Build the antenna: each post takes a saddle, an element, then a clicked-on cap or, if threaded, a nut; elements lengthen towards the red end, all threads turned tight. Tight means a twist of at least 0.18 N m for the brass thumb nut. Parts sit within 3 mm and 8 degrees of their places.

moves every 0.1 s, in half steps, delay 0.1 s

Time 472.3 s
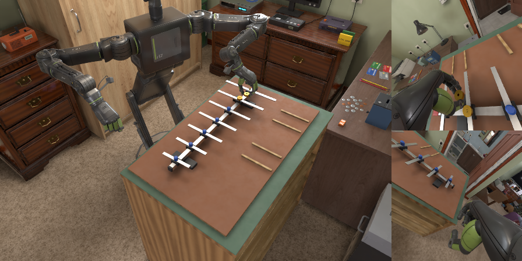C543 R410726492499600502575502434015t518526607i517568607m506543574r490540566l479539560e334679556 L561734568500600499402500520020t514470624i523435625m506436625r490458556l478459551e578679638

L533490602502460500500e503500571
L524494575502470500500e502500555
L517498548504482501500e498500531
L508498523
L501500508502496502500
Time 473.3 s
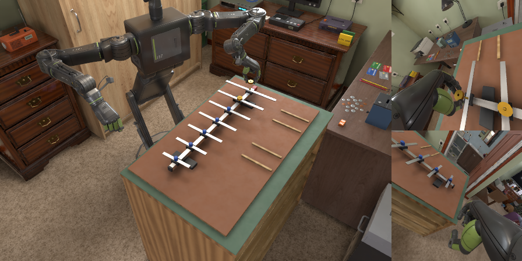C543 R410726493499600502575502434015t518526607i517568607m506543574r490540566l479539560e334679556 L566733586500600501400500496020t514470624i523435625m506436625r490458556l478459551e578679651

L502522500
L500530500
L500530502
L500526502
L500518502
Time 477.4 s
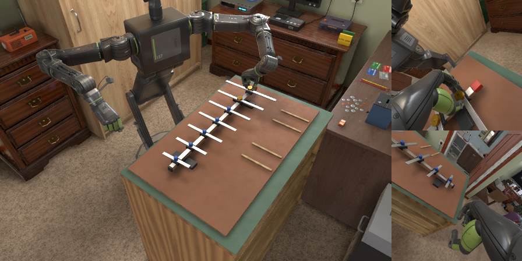C543 R410726492499600502575502434015t518526607i517568607m506543574r490540566l479539560e334679556 L567742585500600499566500425021t514471625i524435625m506436626r489457556l478459551e577681636

L501500504498402500500t501505500i500494500m500494500r500500501l500500501
L501498504498400500500t501505500i500496500r500501502l500500503
L499498504498402502500t501503500r500502506l500501503
L498496502498400500500r500501504l501502505e493496587
L498498502498402500500l501501503
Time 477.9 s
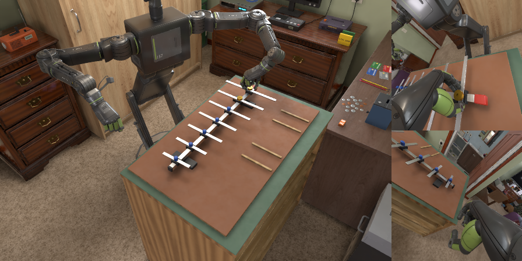C543 R410726493499600502575502434015t518526607i517568607m506543574r490540566l479539560e334679556 L567742586501600499600499503033t514477625i524430625m506429626r490459559l478459553e578682654

L498498502498402500500r500500502l500500503
L499498504498400500500l500500502
L498498502498402500500r500500502
L498496500498410500500r500500502l501500501
L496498501498420500500r500500502l501500501
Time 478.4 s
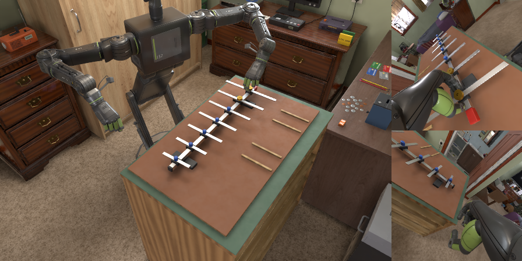C543 R410726493499600502575502434015t518526607i517568607m506543574r490540566l479539560e334679556 L567742586502600501549499587033t515477625i524430625m506429626r490459564l478460558e571681679

L496498501498424502500
L498498500498426502500r500500501l500501501
L500500500500428500500r500501501
L500500500500428500500
L500498500498426500500
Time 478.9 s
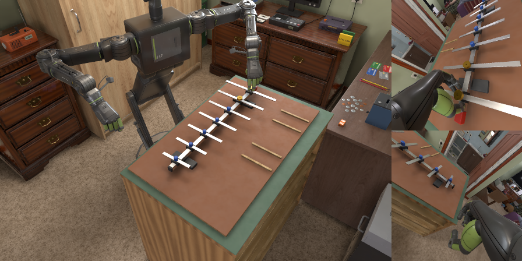C543 R410726493499600502575502434015t518526607i517568607m506543574r490540566l479539560e334679556 L566742586501600502481499598033t515477625i524430625m506429626r490460566l478461560e569681683

L502498498498422500500l501500500
L502498498498412500500e528498440
L502498498500404500500
L502498498500400500500e534498394
L502500498500398500500
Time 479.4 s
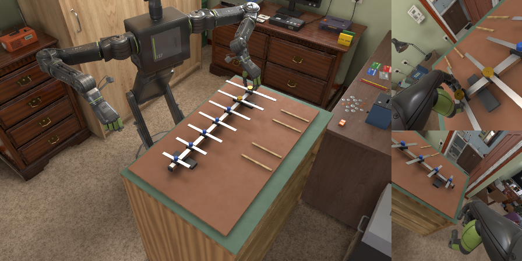C543 R410726493499600502575502434015t518526607i517568607m506543574r490540566l479539560e334679556 L566742586500600501416499554033t515477625i524429625m506429626r490460566l479461560e575682666

L502498498500398500500e520502387
L500500500500406502500
L500498502502442500500
L498500502502480500500
hold
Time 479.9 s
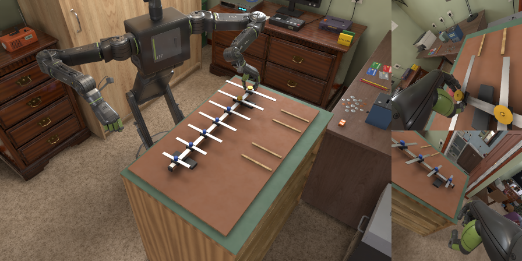C543 R410726492499600502575502434015t518526607i517568607m506543574r490540566l479539560e334679556 L567742585500600500401500483033t515477625i524430625m506429626r490460566l479461560e578683646

L501498504
Lt500494500i500505500m500506500
L500500502500504500500
L500500500500508500500t500494500i500505500m500506500
L500500502500512502500t500495500i500505500m500506500
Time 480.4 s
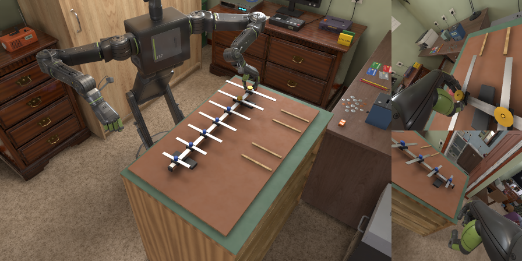C543 R410726493499600502575502434015t518526607i517568607m506543574r490540566l479539560e334679556 L567742586500600500401500484025t515473625i524433625m506433626r490460566l479461560e578683647

L500500502500514500500t500500499i500506500m500501499
L500500502500518500500t500496498i499502499m500503498
L500500502500528500500t501490497i499503498m500504497r500499498l500500498
L500498502500558500500t501485496i499505498m500507498r500500497
L500498502500588500500m500506498l501500497
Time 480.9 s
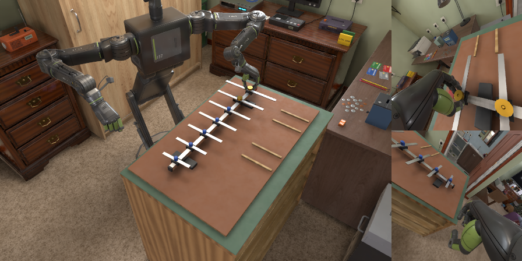C543 R410726493499600502575502434015t518526607i517568607m506543574r490540566l479539560e334679556 L567743586500600501400499506021t515471624i524435625m506436625r490460565l479461559e577682656

L501498504500602500500r500500497
L501498504500604498500r500500497l501499497
L500498502500598498500t500487497i499506498
L500498502500590500500t499488497r500500497l500500498
L500498502500582502500l500500498
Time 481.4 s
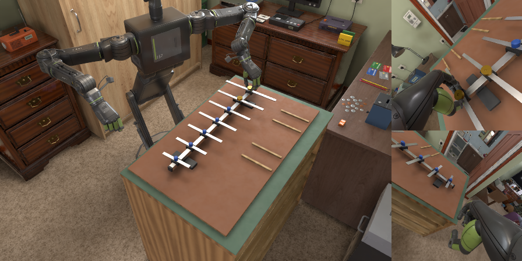C543 R410726493499600502575502434015t518526607i517568607m506543574r490540566l479539560e334679556 L566742586501600501446499584020t516470624i524435625m506436625r490460561l479460555e570682681

L500498502500576500500
L500498502500572500500r500499498l500499498
L500498502500572502500
L500498502500572502500
L500498502500572500500r500499499l500499499
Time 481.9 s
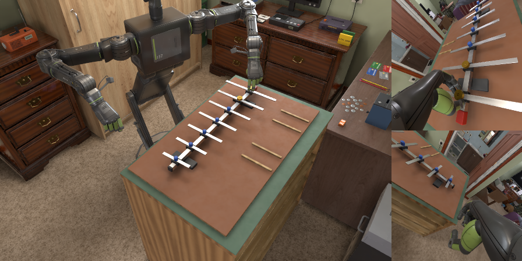C543 R410726493499600502575502434015t518526607i517568607m506543574r490540566l479539560e334679556 L567742586502600501507499600020t516470624i524435625m506435625r490459558l478460552e569681683

Re500500502 L500498500502580500500e521494458
L500498500502590502500
L500498500502598502500t499489497m500507497r500499499
L498498502500604500500
L498498502500606500500
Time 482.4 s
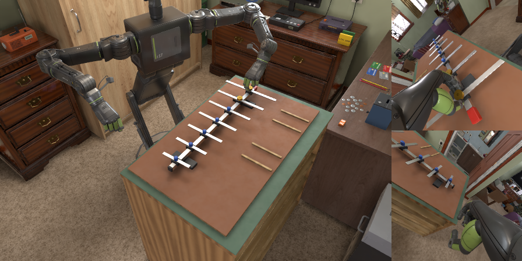C543 R410726493499600502575502434015t518526607i517568607m506543574r490540566l479539560e334679556 L567742586501600500582499557020t515470624i524435625m506435625r490458556l478459551e575682666

L500498500502606500500e519490403
L500498500502606498500
L500496502500606498500e505492414
L498498502500606500500
L498498502502606498500e495492428
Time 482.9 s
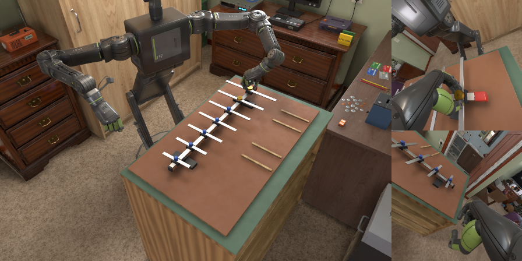C543 R410726493499600502575502434015t518526607i517568607m506543574r490540566l479539560e334680556 L567742585500600498592499461020t515470624i524435625m506435625r490458556l478459551e578681642

L500496502502586498500
L500496502502544500500
L500498502500512500500
hold
L501496504
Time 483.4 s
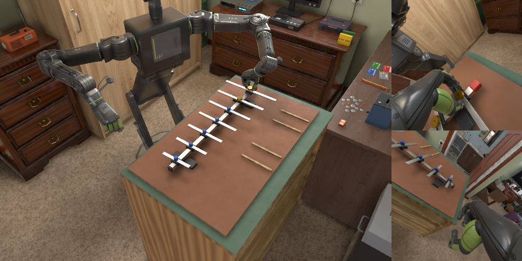C543 R410726493499600502575502434015t518526607i517568607m506543574r490540566l479539560e334680556 L567742585499600499561500421020t515471624i524435625m506435625r490458556l478459551e577680635

L501496504500496500500t500493498i499503499m500504499
L498498502500492500500t500499500i500501500m500501500
L499498504500472500500t500502500i500498500m500498500
L501498504498436500500t500504500i500496500m500496500
L501498504498410500500t500504500i500495500m500496500e506502556
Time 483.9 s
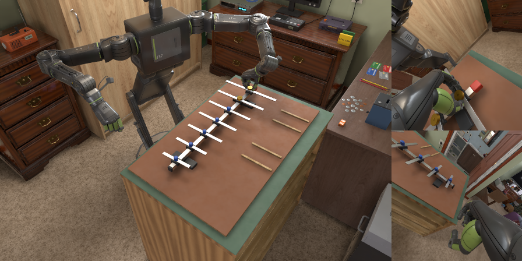C543 R410726492499600502575502434015t518526607i517568607m506543574r490540566l479539560e334680556 L567742585500600499574499433024t514473625i524434625m506434625r490458556l478459551e578681639

L501498504500402500500i500497500
L501498504498400500500r500501502l500501502
L498498502498400500500t501501500m500499500r500502506l501502505e495500586
L498498502498400502500l500501504
L498498502498402500500
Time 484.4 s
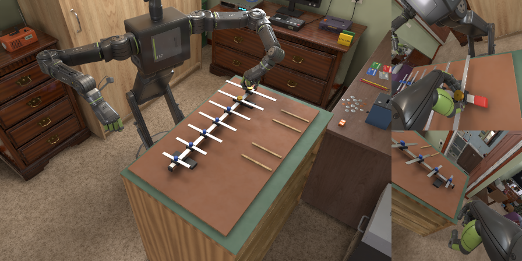C543 R410726493499600502575502434015t518526607i517568607m506543574r490540566l479539560e334680556 L567742586501600500598499520031t515476625i524431625m506430626r490460560l478460554e577681660

L499500504498402500500r500500502l500500502
L498498502498402500500r500500502
L498498502498406500500r500500502
L496498503498414500500r500500502l500500502
L496498501498420500500r500500502
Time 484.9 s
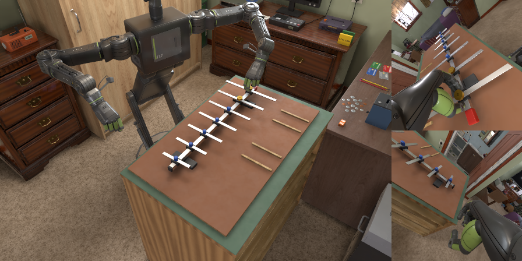C543 R410726493499600502575502434015t518526607i517568607m506543574r490540566l479539560e334680556 L567742586502600501544499590032t515476625i524431625m506430626r490460564l478460557e570681680

L498498500498424502500
L500500500500428502500r500500501l501501501
L500500500500428500500
L500498500500426500500
L500498498498424500500
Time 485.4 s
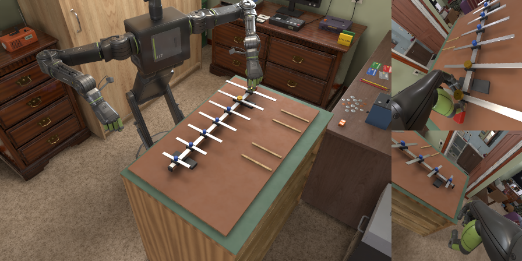C543 R410726493499600502575502434015t518526607i517568607m506543574r490540566l479539560e334680556 L566742586501600501475499597032t515476625i524430625m506430626r490460566l479461559e569681683

L502498498498418500500
L502498498498410500500e530498431
L502498498500404500500
L502498498500400500500e533496390
L500500500500398500500
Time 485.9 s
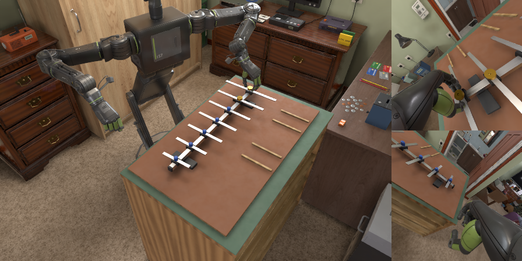C543 R410726493499600502575502434015t518526607i517568607m506543574r490540566l479539560e334679556 L566742586500600501417499555032t515476625i524430625m506430626r490460566l479461559e574682670

L502498500500398500500
L500500500500420502500e504502412
L500500502502460502500
L500498502502488500500
hold
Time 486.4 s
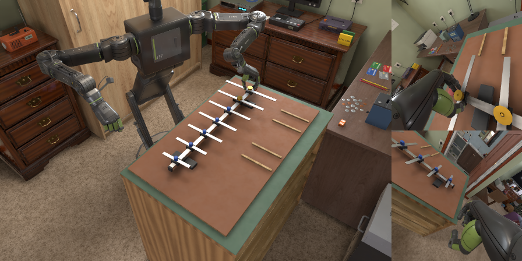C543 R410726492499600502575502434015t518526607i517568607m506543574r490540566l479539560e334680556 L567742585500600500401500483032t515476625i524430625m506430626r490460566l479461559e578682646

hold
L500500502500504502500t500494500i499504501m500506500
L500500502500508500500
L500500502500512500500i500505500m500506500
L500500502500514500500t500495500i500507500m500501500
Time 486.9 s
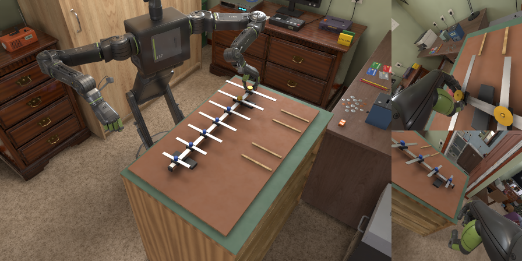C543 R410726493499600502575502434015t518526607i517568607m506543574r490540566l479539560e334680556 L567742586500600501401500487023t515472625i523433626m506434626r490460566l479461559e578682648

L500500502500518500500t500498499i500503499m500502499
L498500502500526500500t500493498i499504499m500504498r500500499l500499499
L498500502500554500500t500491497i499504498m500506498r500500497l501500497
L501498504500584500500l501500497
L501498504500598500500r500500497l501500497
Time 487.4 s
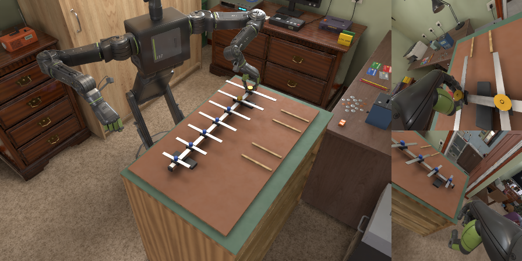C543 R410726492499600502575502434015t518526607i517568607m506543574r490540566l479539560e334680556 L566743585499600501402499522020t516470624i524436626m506435625r490460564l479461557e577682661

L501498504500600498500t499491498i499505499m500505498r500500497l500500497
L501498504500594498500t499489497m500506498
L501498504500590500500t499488497i499506499r500500497l500500498
L501498504500582500500i499507498l500499498
L500498502500576500500t499489497m500507497r500499497
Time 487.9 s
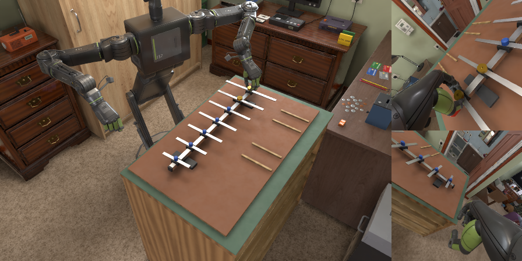C543 R410726493499600502575502434015t518526607i517568607m506543574r490540566l479539560e334680556 L566743586501600501456499590020t516469624i524435626m506435626r491460560l479461554e569682682

L502498502500572502500l500499498
L502498502500570502500
L502498502500570500500r499499499l500499499
L502498502500574500500
Re500500498 L502498502500580500500e517494462
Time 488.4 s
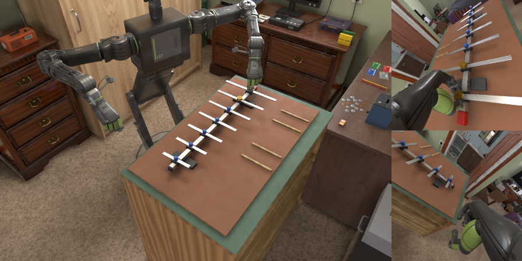C543 R410726493499600502575502434015t518526607i517568607m506543574r490540566l479539560e334680556 L566743586502600501522499597020t516469624i524436626m506435625r490459557l479459551e570682681

L502498502500586500500t498489497r500499499l500499500
L502498500502590500500
L502498500502598500500
Re500500498 L502498500502600500500e525494412
L500498500502600500500
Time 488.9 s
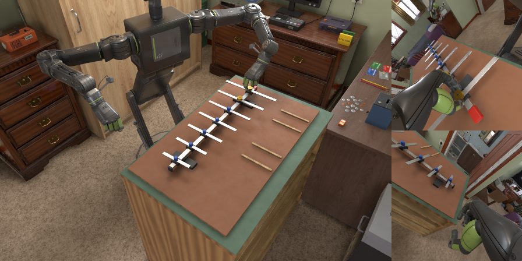C543 R410726493499600502575502434015t518526607i517568607m506543574r490540566l479539560e334680556 L567743586502600499588499547020t516470624i524436626m506435625r490458556l478458551e576681663

L500496500502602500500
Re500500498 L500498500502602500500e507496407
L500498500504600499500
L500496500504600497500
Re500500498 L500496500502602498500e496494432
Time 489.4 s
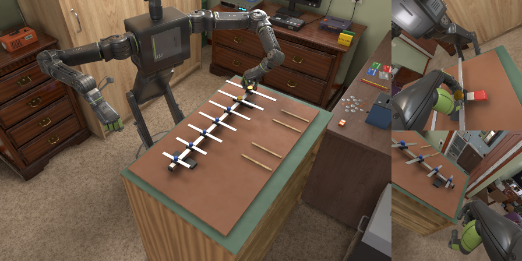C543 R410726493499600502575502434015t518526607i517568607m506543574r490540566l479539560e334680556 L567743586500600498590499457020t516470624i524436625m506435625r490458556l478458551e578680641

L498496500502600500500
L498496500504566499500
L498496500502528498500
hold
hold
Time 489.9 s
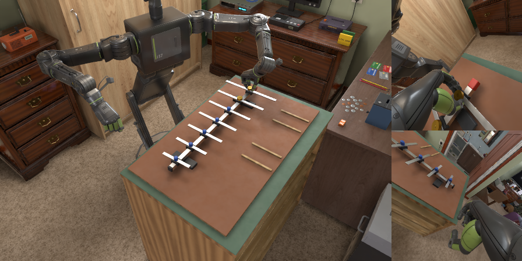C543 R410726493499600502575502434015t518526607i517568607m506543574r490540566l479539560e334680556 L567743585499600498550499414020t516470624i524436625m506435625r490458556l478458551e577679634

L498496502502494500500t499493498i500503499m500504499r500499500
L498496502502482500500t500499500i500501500m500501500r500499500
Re500500498 L498496502500448500500t500502500i500498500m500498500r500501500e504500522
L498498502498416500500t500504500i499496500m500496500r500501500
L501498504498400500500t500505500i499494500m500495500r500501501l500501501
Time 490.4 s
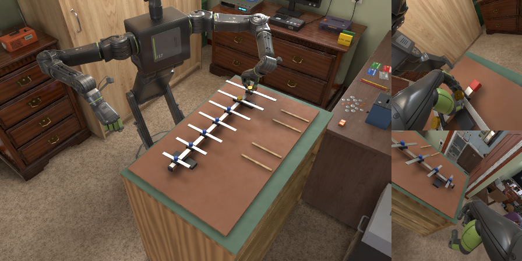C543 R410726492499600502575502434015t518526607i517568607m506543574r490540566l479539560e334680556 L567742585500600499573499431024t515472625i524434626m507433626r490458556l478458551e578680639

L501498504498398500500i500495500m500497500r500500504l500500503e505502572
L501498504498398502500i500498500r500501504l500501504
L501498504498398502500r500501507l501503504
L499500504498398500500r500501505l501502504
Re500492500 L499500504498398500500r500500504l501501504e494502554
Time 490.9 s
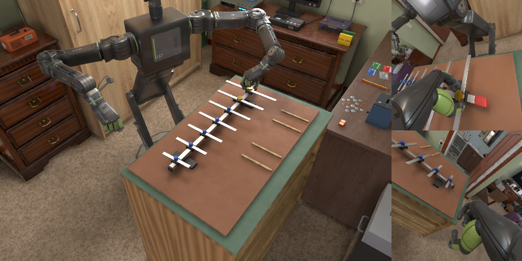C543 R410726493499600502575502434015t518526607i517568607m506543574r490540566l479539560e334680556 L567742585501600499599499512032t515476625i523429626m507429626r490459561l478460555e577681656

L499498504498398500500l500500502
L497498505498398500500r500500501l500500502
L497498505498408500500
L498498502498418500500
L498498500498422500500
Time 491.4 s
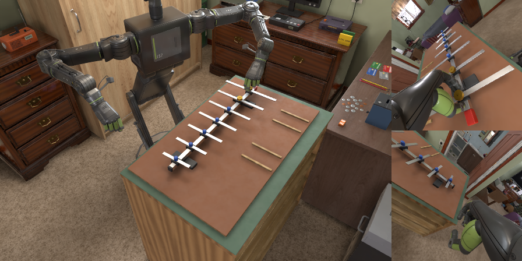C543 R410726493499600502575502434015t518526607i517568607m506543574r490540566l479539560e334679556 L567742586501600500542499591032t515476625i523430626m507429626r490460566l479461560e570681680

L498500500500426500500
L498500500500428500500
L500498500500428500500
L500498500498428500500
L500498498498426500500
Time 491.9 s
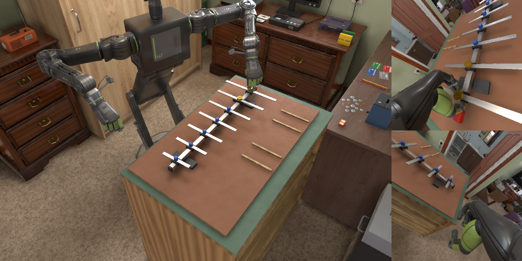C543 R410726493499600502575502434015t518526607i517568607m506543574r490540566l479539560e334679556 L566742586501600501474499597032t515476625i523430626m507429626r490460566l479461560e569681683

L500500498498418500500
L502498498498408500500
L502498498498402500500
L502500498500398502500
L502500498500396502500
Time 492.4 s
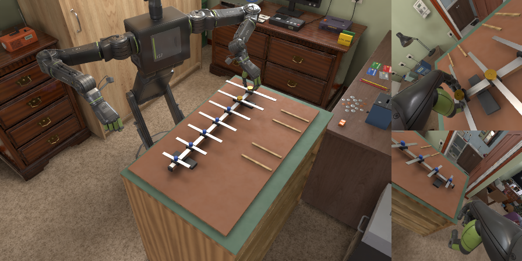C543 R410726493499600502575502434015t518526607i517568607m506543574r490540566l479539560e334679556 L566742586500600500411500545032t515476625i523430626m507429626r490460566l479461560e576684663

L500500500502396502500e517480381
L500498502502424500500
L502494502502466498500
hold
hold
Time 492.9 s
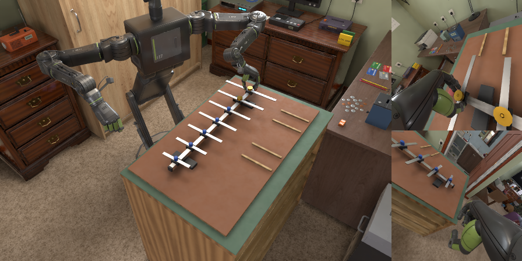C543 R410726492499600502575502434015t518526607i517568607m506543574r490540566l479539560e334680556 L567742585500600500401500483032t515476625i523430626m507429626r490460566l479461560e578682646

Lt500498500i500502500m500502500
L500500502500504500500t500494500i500506500m500506500
L500500502500508500500
L500500502500512500500t500495500i500506500m500506500
L500500502500514500500t500498500i500501500m500501500
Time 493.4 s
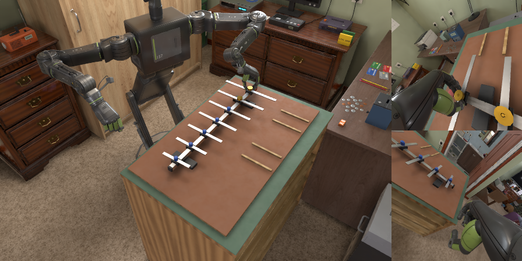C543 R410726493499600502575502434015t518526607i517568607m506543574r490540566l479539560e334680556 L567743586500600501401500487023t515472625i523434626m507434626r490460566l479461560e578682648

L500500502500518500500t500495499i500504499m500503499
L498500502500526500500t500490497i499506498m500504498r500500498l500500498
L498500502500554500500t500487496i499508498m500506498r500500497l501500497
L500500502502584500500m500506497
L500498502502598500500r500500497l501499497
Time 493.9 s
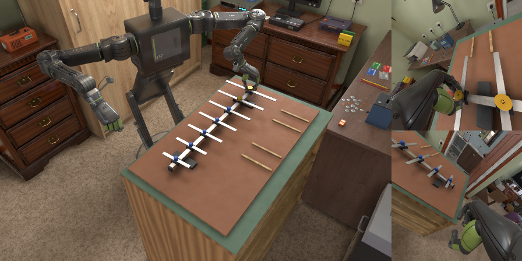C543 R410726492499600502575502434015t518526607i517568607m506543574r490540566l479539560e334680556 L567743586500600501402500522020t515470624i524435626m506435625r490460563l479461557e577681660

L499498504500600500500i499507498r500500497
L499498504500594500500l500500498
L500498502500590500500t501489497r500500497l500500498
L500498502500582500500
L499498504500574500500r500499497l500499498
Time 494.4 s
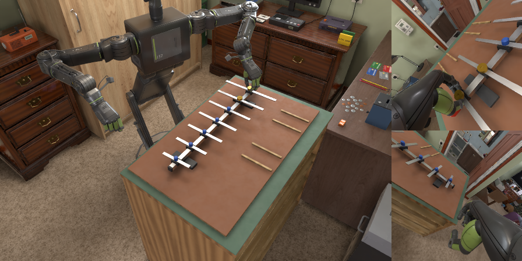C543 R410726493499600502575502434015t518526607i517568607m506543574r490540566l479539560e334680556 L566743586501600501456499590020t516470624i524435626m507435625r491460559l479460554e569681682

L500498502500572502500
L500498502500572502500
L500498502500572500500r499499499l500499499
L500498502500572500500
Re500500498 L500498502502578500500e517494462
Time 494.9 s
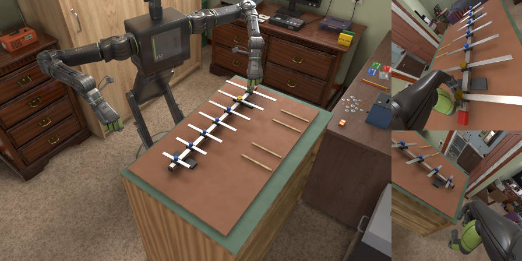C543 R410726493499600502575502434015t518526607i517568607m506543574r490540566l479539560e334680556 L567743586502600500523500597020t516470624i524434626m507435625r490458557l478459552e570681681

L500498502502586500500t500489497r500499499
L500498502502592502500
L500498502502598502500
Re500500498 L500498502502602500500e525492412
L500498502502600500500
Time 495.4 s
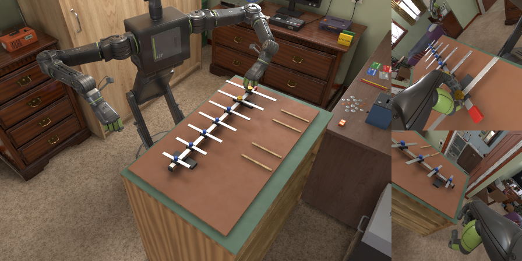C543 R410726493499600502575502434015t518526607i517568607m506543574r490540566l479539560e334680556 L567743586501600499588500548020t516470624i524434626m507435625r490458556l478458551e576681663

L500498502502600500500
Re500500498 L500498502500600500500e507496413
L500498502500602498500
L500498502502600498500
Re500500498 L500498502502600498500e494494436
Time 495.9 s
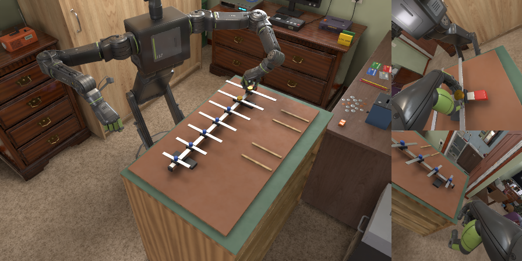C543 R410726492499600502575502434015t518526607i517568607m506543574r490540566l479539560e334680556 L567743585500600498589499455020t516470624i524435626m507435625r490458556l478458551e578680640

L500498502500596498500
L500496502500566500500
L500496502500524500500
hold
L501498504500500500500
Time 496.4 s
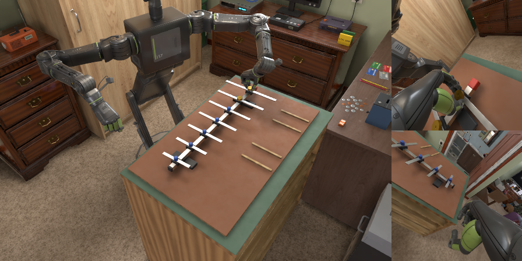C543 R410726492499600502575502434015t518526607i517568607m506543574r490540566l479539560e334680556 L567743585499600499550499414020t516470624i524435626m507435625r490458556l478458551e577679633

hold
Lt500491497i499507498m500504499
L500496502500494500500t500496499i500503499m500502499
L500496502500486500500t500501500i500499500m500499500
Re500500498 L503498504498456500500t500502500i500497500m500497500e504498520
